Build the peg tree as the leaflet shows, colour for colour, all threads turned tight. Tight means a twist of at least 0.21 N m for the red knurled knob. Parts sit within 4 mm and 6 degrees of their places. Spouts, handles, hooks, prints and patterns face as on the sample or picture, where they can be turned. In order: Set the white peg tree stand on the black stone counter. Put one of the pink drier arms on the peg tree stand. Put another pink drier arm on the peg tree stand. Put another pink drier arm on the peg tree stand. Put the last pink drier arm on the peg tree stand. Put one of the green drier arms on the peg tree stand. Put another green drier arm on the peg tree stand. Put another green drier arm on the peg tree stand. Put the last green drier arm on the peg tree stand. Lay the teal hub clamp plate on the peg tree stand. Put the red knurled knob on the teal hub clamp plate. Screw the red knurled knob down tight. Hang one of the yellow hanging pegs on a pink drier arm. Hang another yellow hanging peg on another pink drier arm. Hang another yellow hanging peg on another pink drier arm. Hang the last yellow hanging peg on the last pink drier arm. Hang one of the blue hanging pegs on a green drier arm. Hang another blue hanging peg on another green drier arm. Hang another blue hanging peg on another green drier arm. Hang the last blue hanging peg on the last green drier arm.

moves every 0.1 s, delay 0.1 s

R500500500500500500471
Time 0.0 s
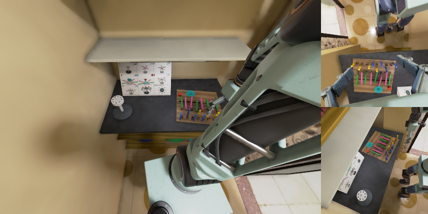C553 R576616331500600501403500477138e532501269

R500495501
R499487503
R495486512
R490491524
R480497532
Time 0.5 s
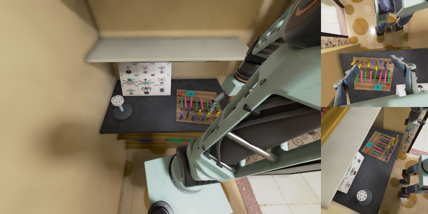C553 R574611335500600501403500477109e532501269

R467501534
R457502533
R451502532
R448502532
R447502531501500500500
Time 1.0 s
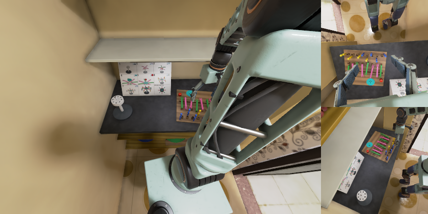C553 R553612353500600500403500477109e529502278

R448503530
R448503529
R448502529
R447502528
R445502527
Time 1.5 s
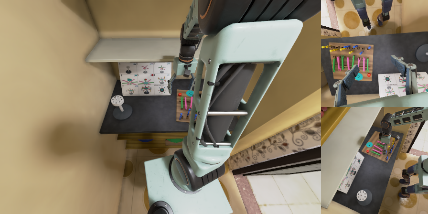C553 R523613368500600500403500477109e521504288

R445503525501499500500
R444503522501497500500
R444503520501496501500
R442503517501494501500
R441503515500493500500
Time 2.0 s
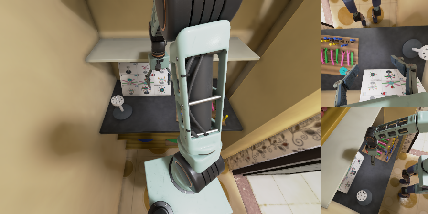C553 R493615380500600500404500473109e510509300

R442503511500494500500e473514513
R441504507501494501500
R440504503501493501500
R439503499501493501500
R440504496500493501500
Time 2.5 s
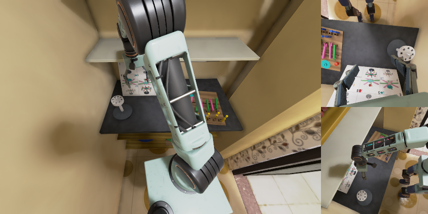C553 R460616384500600500408501461109e496517308

R441505493500493500500
R441507493501494500500
R442510493501494501500
R453513495500495501500
R466518496500497501500
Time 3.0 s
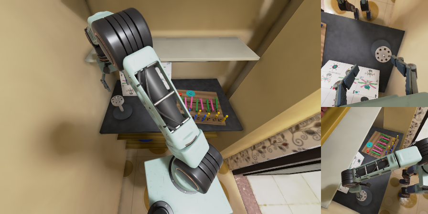C553 R426621380501600500414501450109e478530313

R481521498500498501500
R493521499
R499515500
hold
R501501500
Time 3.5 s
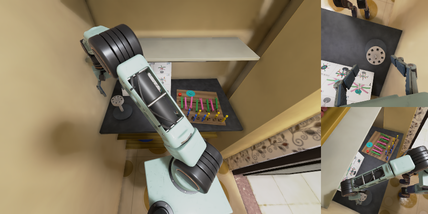C553 R421630379500600500414500448109e475535314

hold
hold
R498505499
R497512497
R496521497
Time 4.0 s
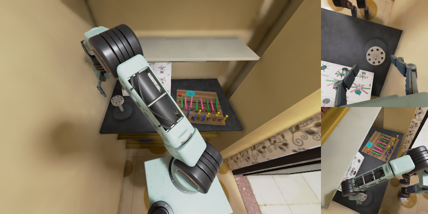C553 R421631379500600500414500448109e475535314

R497527498
R499531499
R500530500
R500526500500500501500
R500522500
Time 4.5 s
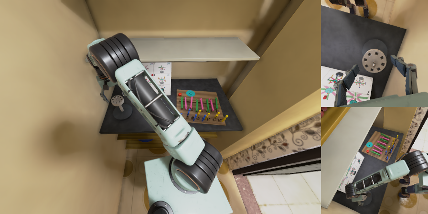C553 R420646378500600500414500448109e472540316

R501513500
R501505500
R500501500500500500500
R500500500500500500460
R500500500500500500460
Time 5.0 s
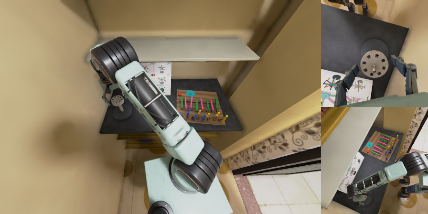C553 R420651378499600500414499448108e471542318

R500499500500500500460
R500500500500500500460
R500500500500500500460
R499500500500500500490
R499500500500500500490
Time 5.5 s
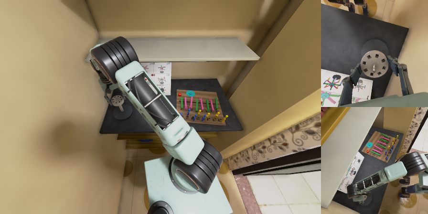C553 R420651378499600500414499448084e471542318

R499500500500500500490
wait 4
R499494500
R500487500e500495495
R501481500
R503476499
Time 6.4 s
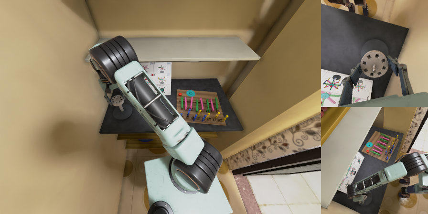C553 R421651377500600499414499448084e472541316

R509476499
R517474498
R527480494
R533485492
R537491491
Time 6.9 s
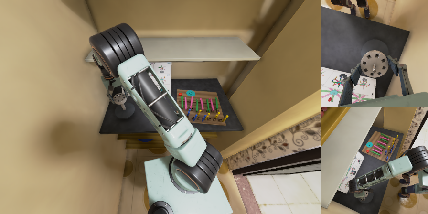C553 R429645376499600500415499448084e476534314

R538490492
R538490492
R539490491
R540490491499501500500
R538490491
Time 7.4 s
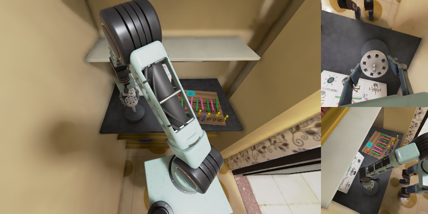C553 R452645371499600500414499448084e488523310

R537491491
R538491491
R539490490499500499500
R539491491
R537492491
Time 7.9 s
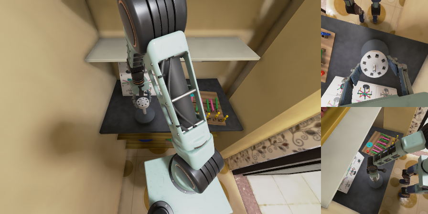C553 R472646367499600500414499448084e498516307

R534492492
R527492493
R521493494
R513497496
R507500497
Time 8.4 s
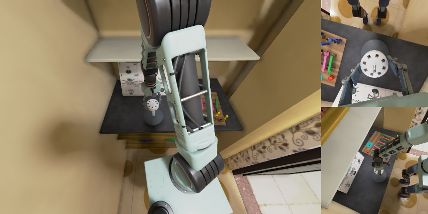C553 R485646364500600500414499449084e504514306

R502500499
R500498499
R500497499
R500498499
R501498499
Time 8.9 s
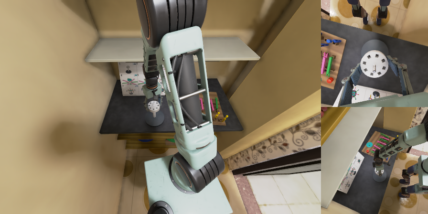C553 R486651364500600499414499449084e503515308

R501498499
R501498499
hold
hold
R501506498499500501525
R501505498
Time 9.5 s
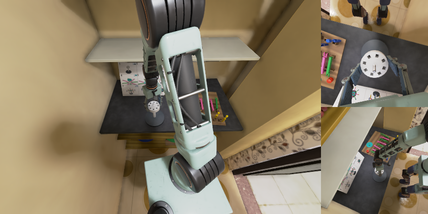C553 R486651365500600500414500449084e503515309

hold
R500502499500500500500
hold
R500500499
hold
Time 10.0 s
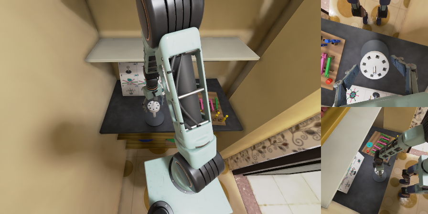C553 R486652365499600500414499449109e503516310

hold
R500488500
R500476500
R500465500
R503461500500500500460
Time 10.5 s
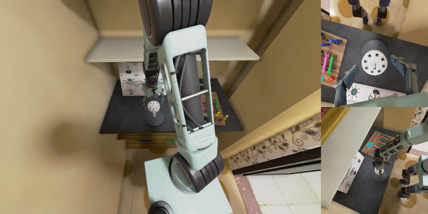C553 R486645365499600500414499449109e504514307

R512468503499501500460
R524480507499502500460
R541492512500505500460
R554501514500508500460
R558508514500510500460e509504514
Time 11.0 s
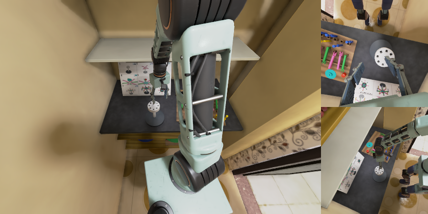C553 R500634369499600500412499453067e511509301

R559512516500511499468
R560514516500512499500
R559515516500512499500
R559516515500511499500
R558517515501511499500
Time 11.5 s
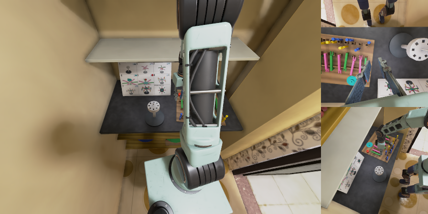C553 R532641378499600499404499473028e518513311

R557518515501511499500
R557518515501511499500
R558520516501512499500
R557521515501511499500
R555523514500511499500
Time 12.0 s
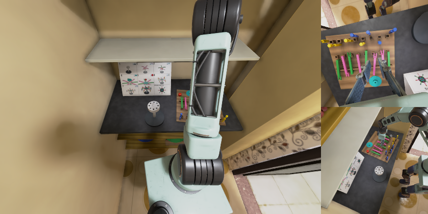C553 R564651387499600500400499495028e530524326

R550524513501510500500
R538526510501507499500
R523527507501504499500e512524516
R509526504501502499500
R502523501
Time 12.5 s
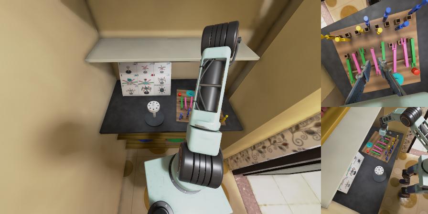C553 R584665392499600500400499508028e543539338

R500513500
R499505500
hold
hold
hold
hold
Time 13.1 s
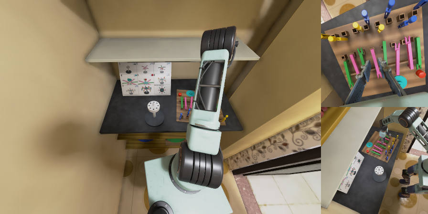C553 R584670392500600501400500509028e544542340

R500506502500500501500
R499512503500501501500
R500515502
R500515500
R501512500
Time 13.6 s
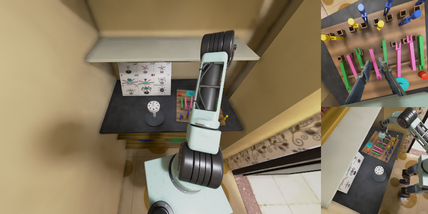C553 R584675393499600501400499510028e545545342

R501509500
R500506500
R499503500
hold
hold
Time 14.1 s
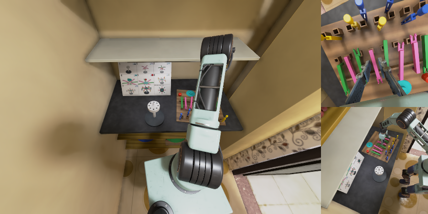C553 R584679393499600501400499510028e546548343

R500500500500500500480
hold
hold
hold
hold
hold
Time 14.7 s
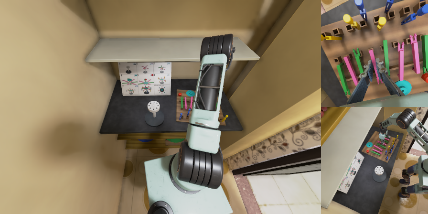C553 R584679393499600501400499510011e546548343

hold
hold
R500489500
R500477500
R498468500
R493464499
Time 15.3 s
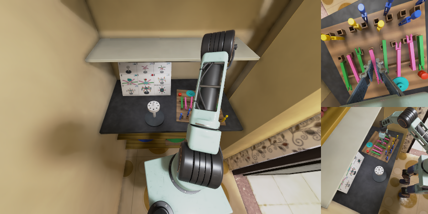C553 R584672393499600501400499510011e545545342

R477464497
R461464496500499500500
R450468495499498500500
R446472494499498501500
R442474494499498501500
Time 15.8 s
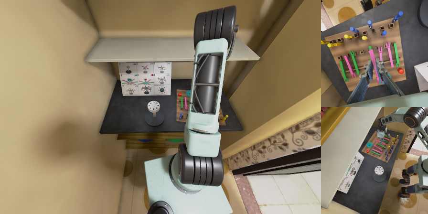C553 R566654391499600501400499508011e534530333

R441476494500498500500
R440477494500498500500e468483479
R441479494499498501500
R441480495499498501500
R440480495500498500500
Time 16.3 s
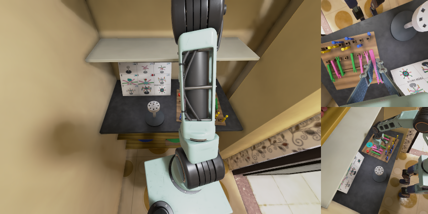C553 R534641387499600501400499504011e517519320

R441480494500498500500
R440481494499498500500
R441484495499498500500
R442488495500498501500
R452495496
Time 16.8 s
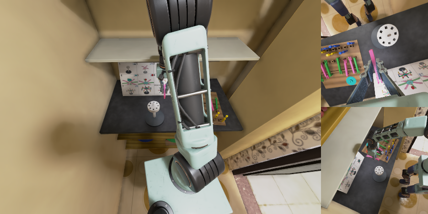C553 R501631383500600500400500500011e506515310

R463503498
R475512499
R484516500500499500500
R493512500
hold
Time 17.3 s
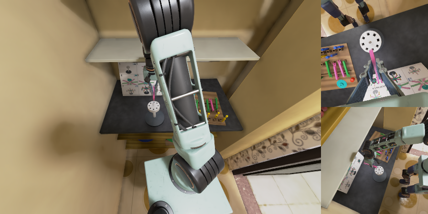C553 R486635382500600500400500499011e500517310

hold
hold
R500506501
R500512502
R500513502
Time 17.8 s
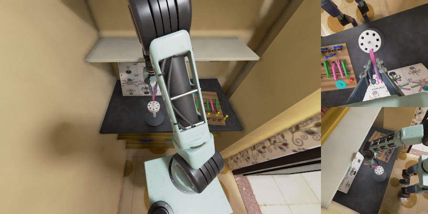C553 R486637382499600500400499499011e499518311

R500510501
R500509500
R500509500
R500509500
R500508500
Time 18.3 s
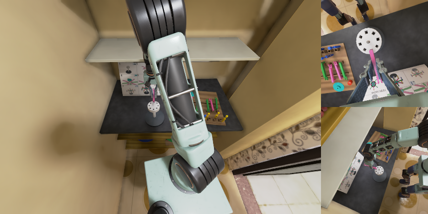C553 R486643383499600500400499499011e498520314

R500505500
hold
hold
R500500500500500500512
hold
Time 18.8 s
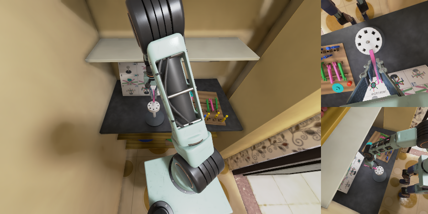C553 R486645383499600500400499499011e497521315

hold
hold
hold
hold
R500490500
R502480500
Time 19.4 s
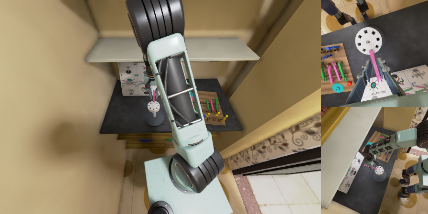C553 R486643383499600500400499499023e498520314

R513480500
R527485501
R543492503500501501500
R556496504e519496503
R563499504500502500500
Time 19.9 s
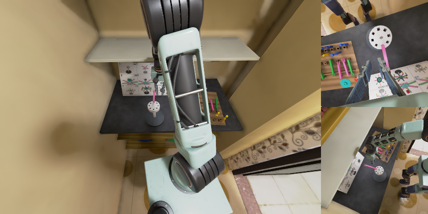C553 R500636384499600501400499499023e504516312

R564501504
R564503504500502500500
R563505504
R562507504500502499500
R562509503500502499500
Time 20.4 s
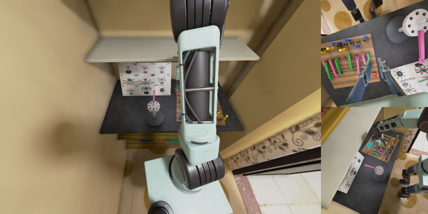C553 R535638387498600501400498502023e516517316

R563512503
R562514503500502500500
R560516504
R560518503500502499500
R559521503
